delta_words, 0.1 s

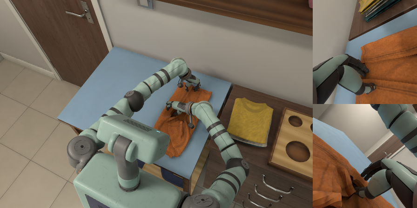R -29 1101 677, -38 89 24, -76 -45 47, 29, tips 13 19 105, 18 60 105, 4 60 105. L 80 1105 807, -18 98 -4, -97 -19 -17, 28, tips 13 -19 104, 18 -60 106, 3 -60 105. Base. Camera 1125, -8 83 55, 100 10 0

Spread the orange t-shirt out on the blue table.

R right 0 open 1t500500500i500500500m500500500 L right 0 tipaway 0 close 1t500500500i500500500m500500500 B500500500
